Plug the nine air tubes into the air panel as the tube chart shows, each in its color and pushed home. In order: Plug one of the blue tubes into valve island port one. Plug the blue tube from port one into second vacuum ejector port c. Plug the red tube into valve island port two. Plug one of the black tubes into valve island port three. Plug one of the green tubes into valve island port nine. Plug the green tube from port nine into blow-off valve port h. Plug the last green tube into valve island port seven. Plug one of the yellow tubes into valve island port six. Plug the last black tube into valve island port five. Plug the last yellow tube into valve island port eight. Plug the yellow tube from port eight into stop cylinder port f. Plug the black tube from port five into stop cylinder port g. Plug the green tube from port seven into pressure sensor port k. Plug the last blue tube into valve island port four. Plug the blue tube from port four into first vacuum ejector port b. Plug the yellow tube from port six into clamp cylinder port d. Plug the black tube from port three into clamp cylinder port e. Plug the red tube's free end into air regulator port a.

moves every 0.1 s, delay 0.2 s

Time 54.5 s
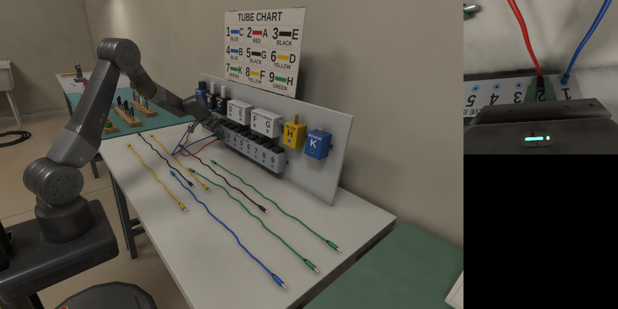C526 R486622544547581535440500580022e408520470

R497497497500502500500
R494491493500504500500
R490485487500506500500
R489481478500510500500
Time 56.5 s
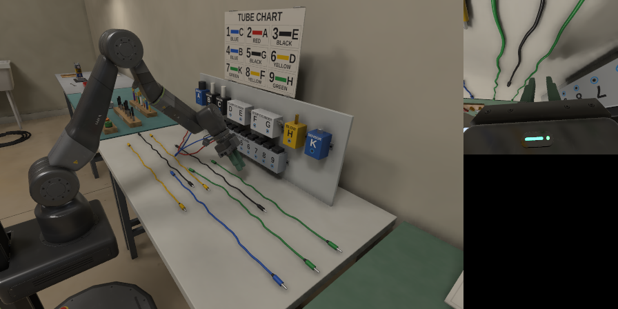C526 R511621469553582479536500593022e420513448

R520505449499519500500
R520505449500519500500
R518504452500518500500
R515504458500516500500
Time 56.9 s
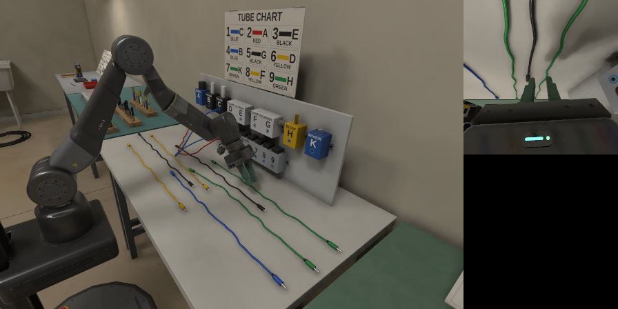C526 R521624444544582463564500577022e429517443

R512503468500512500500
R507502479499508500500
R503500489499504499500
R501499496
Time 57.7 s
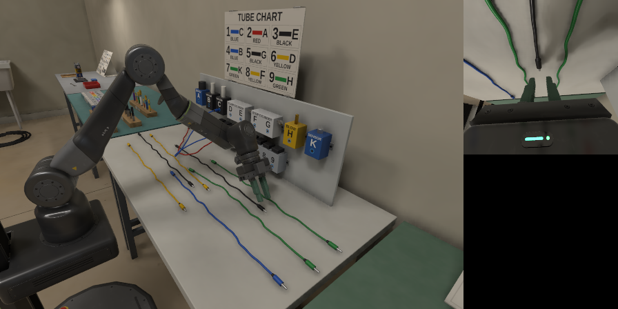C526 R529627426534582454580500560022e439522437

R495512504
R494518504
R495519503
R497515502
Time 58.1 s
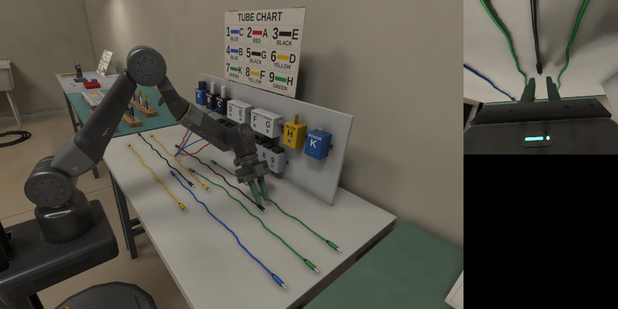C526 R528630427534582454580500560022e440523438

R499509501
R499503500
hold
hold
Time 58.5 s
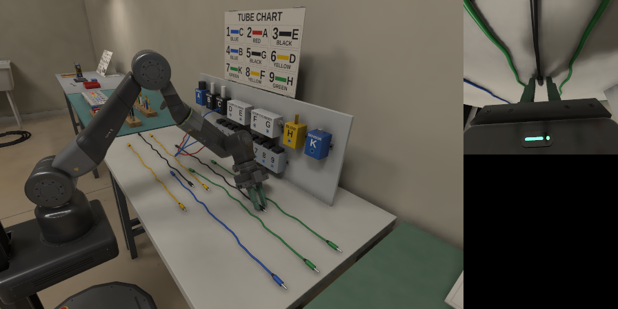C526 R527636428534582454580500560022e442526439

R499499500500500499478
hold
hold
hold
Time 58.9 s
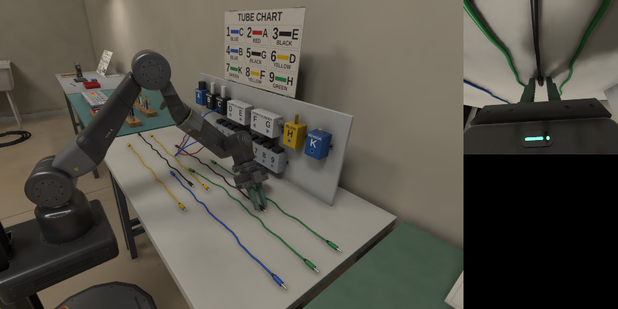C526 R527636428535582454580500560022e442526439

hold
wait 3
R499491500500497500500
R499482502500494500500
R495477511500490500500
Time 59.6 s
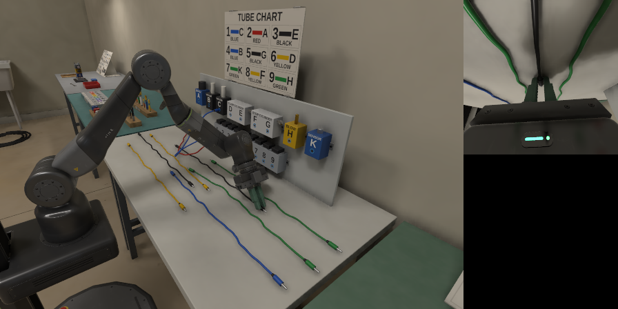C526 R527636428535582454580500560011e442526439

R491477522500486500500
R486481534500484500500
R481487543500482500500
R479491547500481500500
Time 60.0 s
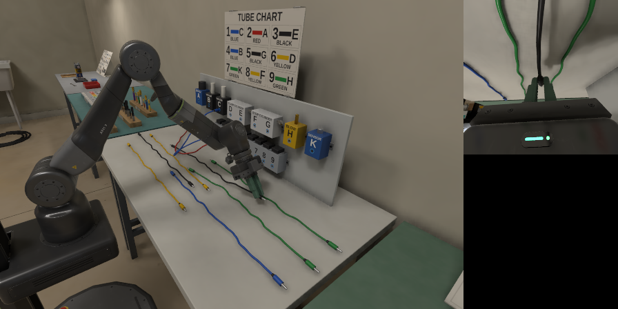C526 R524627434542582461568500573011e435520438

R479491548501481500500
R480492548501481500500
R480492548500481500500
R479493548500481501500
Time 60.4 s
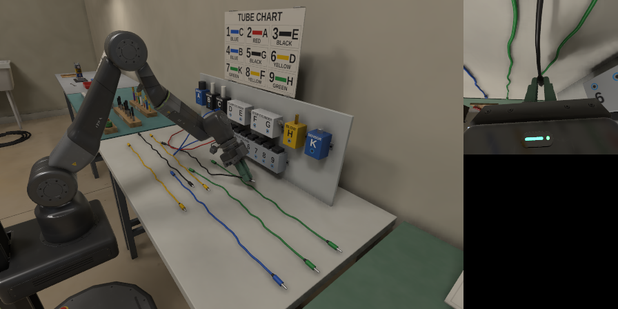C526 R516623455552582474545500589011e425514443

R478493548501481501500
R478494547501481500500
R479496547500481500500
R479497548500481500500
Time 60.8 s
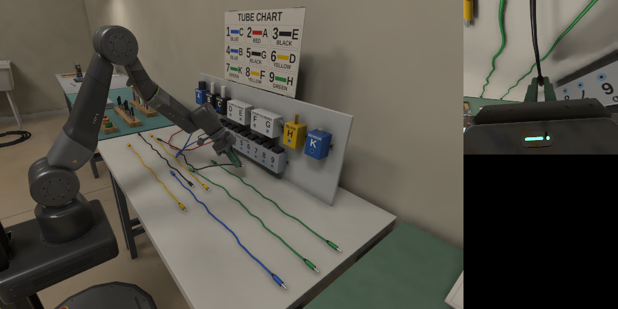C526 R506620476556582490518500598011e417511447

R478497548501481500500
R477497548501481500500
R477498548500481500500
R478499547500481500500
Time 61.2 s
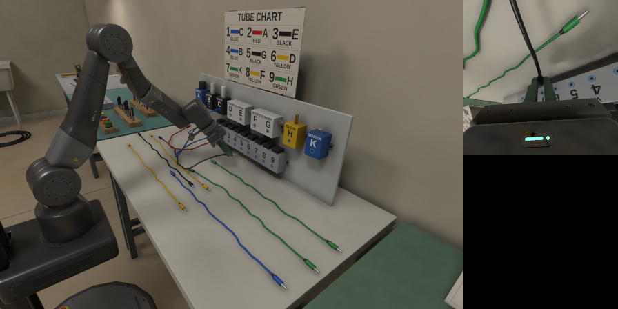C526 R497619497557582506490500599011e411510451

R479499546501481501500
R483500542501482501500
R489502538500483500500
R498505530500484500500
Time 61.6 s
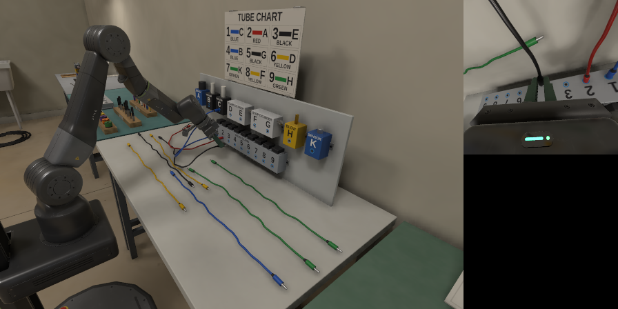C526 R487619517553582522462500592011e406511456

R506506521501487500500
R508505512501491500500
R506503506500494500500
R503501502
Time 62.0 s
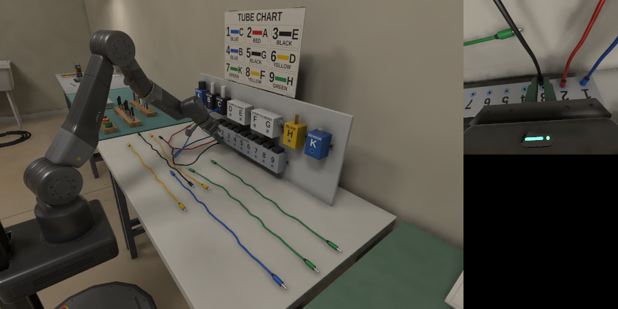C526 R487621529547582533443500582011e408514462

hold
hold
hold
hold
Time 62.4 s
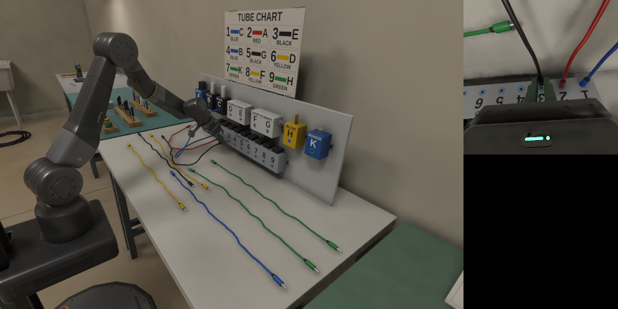C526 R489622531546582535440500580011e409515463

hold
R500499498
R500499497
hold
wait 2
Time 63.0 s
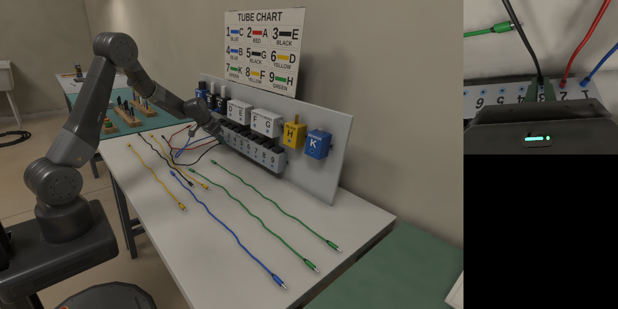C526 R489622530546582534440500580011e409515463

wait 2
R502500501501500499500
R504500503501500498500
R506499505
R508498506
R510498507
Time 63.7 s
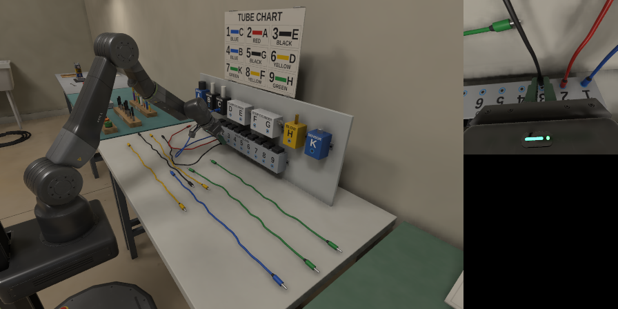C526 R490622531547581535440500580011e410516463

R510500506
R509500506
R510500507
hold
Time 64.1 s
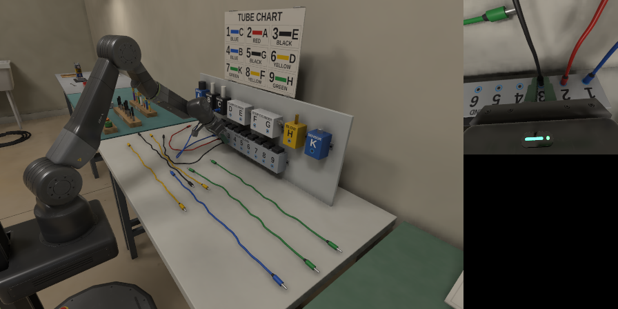C526 R492622533546582534440500580011e411518465

hold
R503499502
R500499499
R499499499
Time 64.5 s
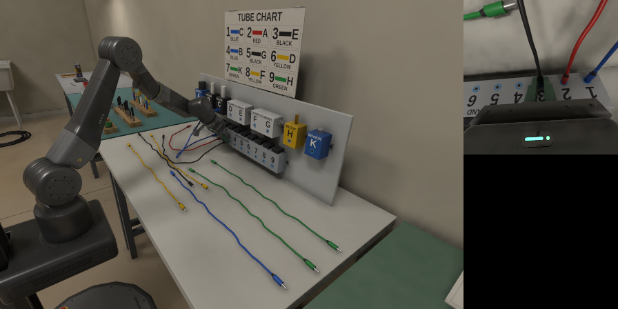C526 R493622534546582534440500580011e412519465

hold
hold
R500499499501499499510
hold
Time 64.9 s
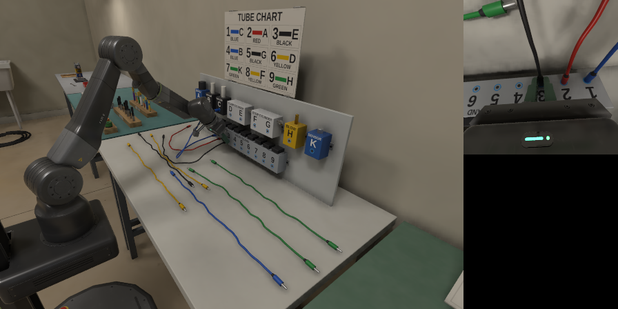C526 R493622534547581535440500580011e412518465

R500499499500500500500
hold
hold
hold
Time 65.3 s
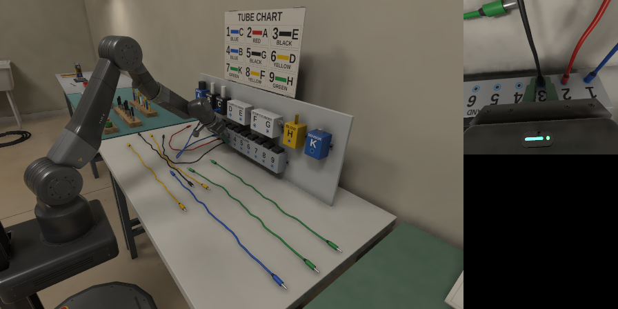C526 R493622534547581536439500580017e412518465

R497496498500499499500
R493491495500497500500
R487486491500494500500
R482482487500490500500
R481484485500486500500
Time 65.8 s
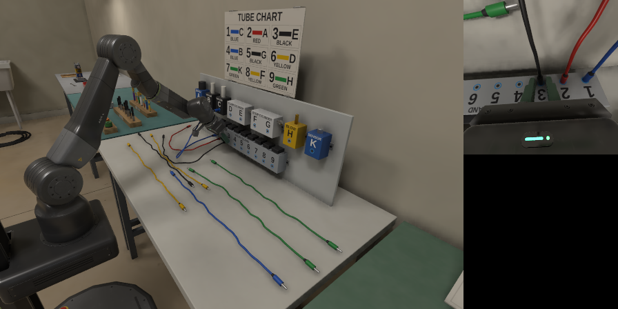C526 R492620533546581536438500578021e411516463

R483491484500484500500
R486498485500483501500
R488502486500482501500
R489504486499481500500
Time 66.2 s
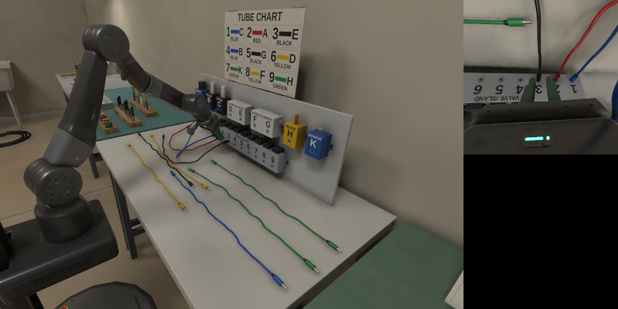C526 R485615527539581545424500565021e406510455

R488504486499481500500
R487504486500481500500
R488504486500481500500
R489504485500481501500
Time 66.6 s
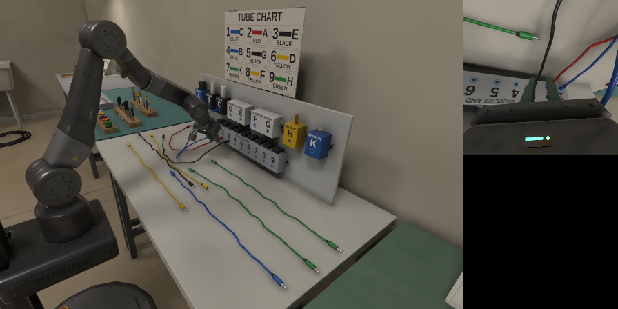C526 R480616521525581553409500542021e407507449

R488504485499481501500
R488505485499481500500
R488505485500481500500
R488504484500481500500
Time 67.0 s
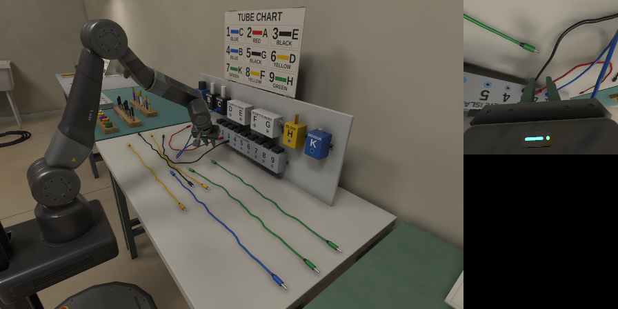C526 R475618515509581558401500516021e410507445

R488504484500481500500
R488504484500481500500
R488505484499481500500
R488505484499482500500
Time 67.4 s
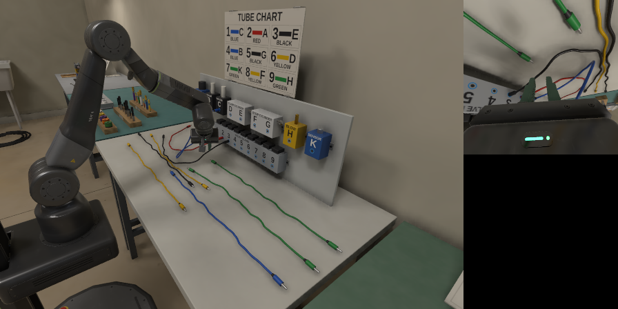C526 R470621508493581558401500487021e414508443

R488504484500482500500
R488504483500481500500
R488505484499481500500
R489505484499482500500
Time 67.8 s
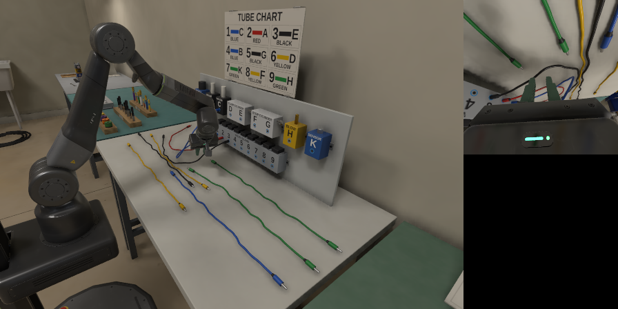C526 R466623502479582554407501463021e417509442

R489504483500482500500
R489504484500483500500
R490504486500485500500
R493503489500488500500
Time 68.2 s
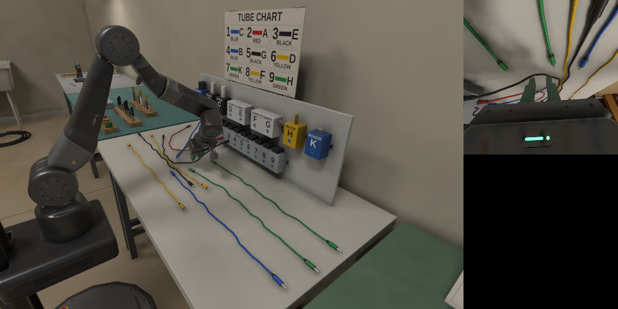C526 R461625495465582546421500439021e420511442

R495502492499492500500
R497500496499496500500
R498500499500498500500
hold
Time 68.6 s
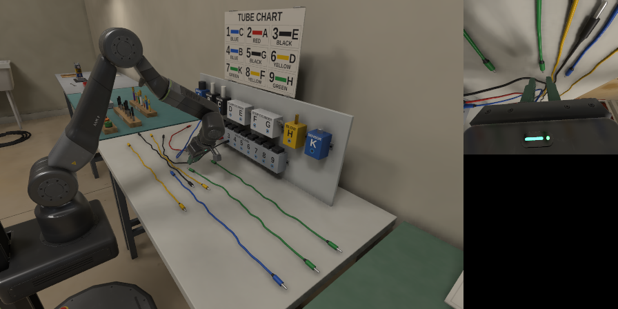C526 R458627489456582537436500423021e422512443

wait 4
R499499500
hold
hold
hold
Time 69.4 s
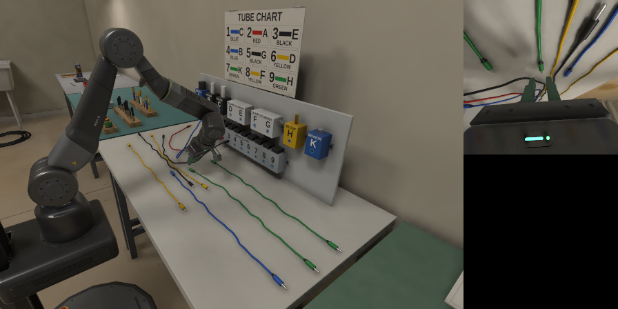C526 R457627489455582536437500422021e422512443

R498506499
R498514499
R498519499
R498519499
R498514499
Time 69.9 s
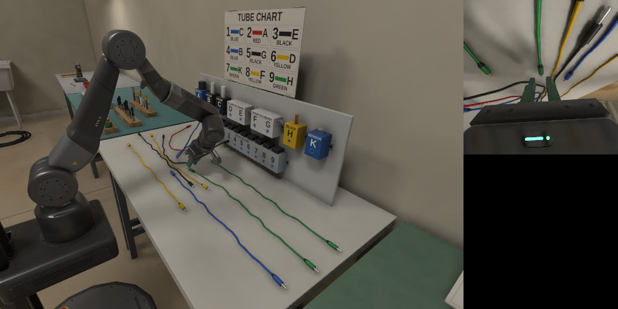C526 R457631489455582536437500422021e423513444

R499509499
R499504500
hold
R499499500500501500478
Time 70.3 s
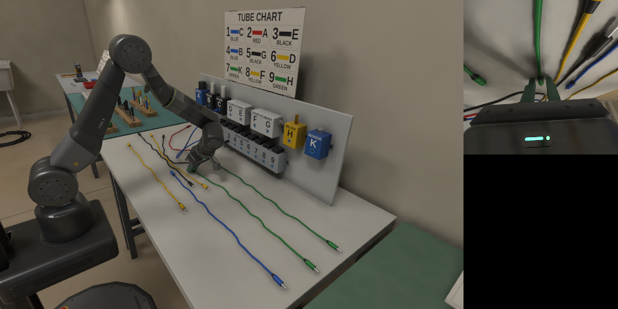C526 R457636489455582536437500422021e426516446

hold
hold
hold
hold
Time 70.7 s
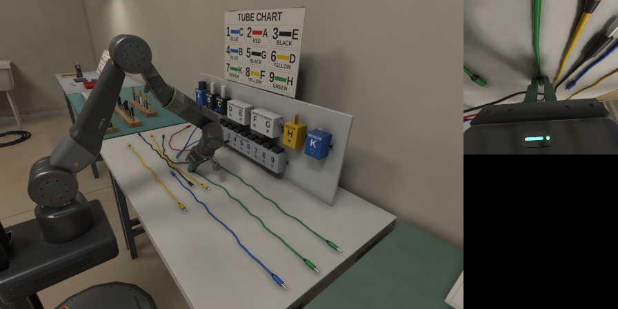C526 R457636489456582537436500423011e426516446

hold
R500491500500502499500
R499482499500505499500
R494474493500509500500
R489468488500511501500
R485461485500512500500
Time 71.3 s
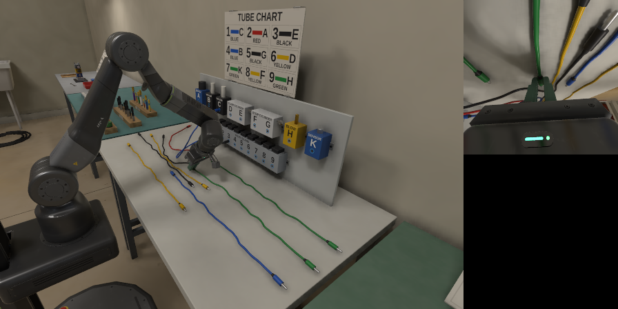C526 R457633489458582538434500425011e424514444

R483456485500511500500
R482452487500510500500
R483450489500509501500
R484449490500509501500
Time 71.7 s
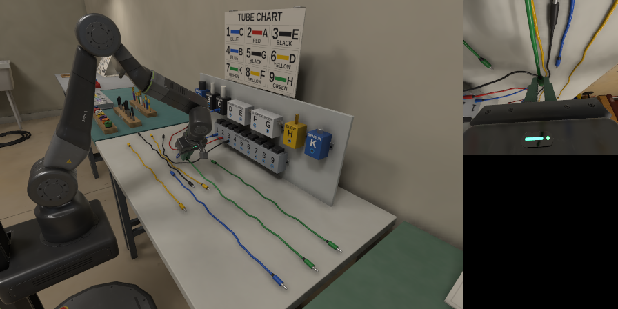C526 R451617483465582545422501438011e409503433

R485450491500509500500
R485451491500508500500
R486452490500509500500
R491458491500510500500
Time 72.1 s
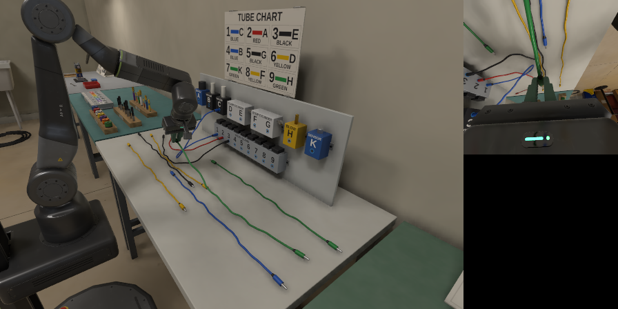C526 R445595479472582550414500450011e389495421

R496465492500510501500
R504474493500511501500
R511482493500512500500
R518491494500513500500
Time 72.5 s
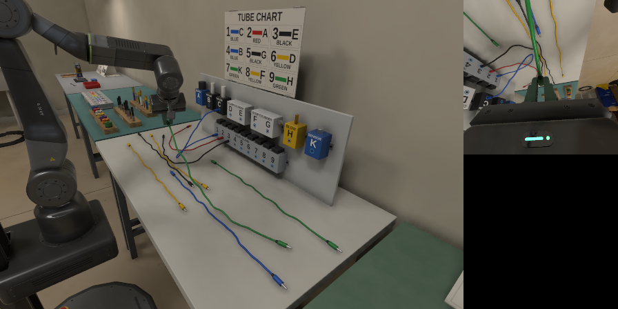C526 R441576475479582553407500463011e373493411

R524498495500513500500
R531507496500514500500
R536515496500515500500
R542522496500516500500
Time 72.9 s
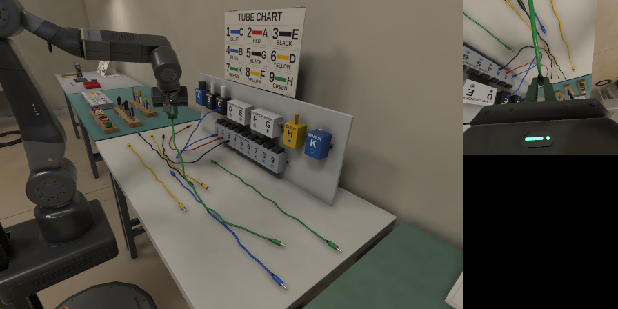C526 R446572473488582556402500479011e371493410

R546527496500516499500
R547529497500517499500
R547529497499517499500
R547528496499517499500
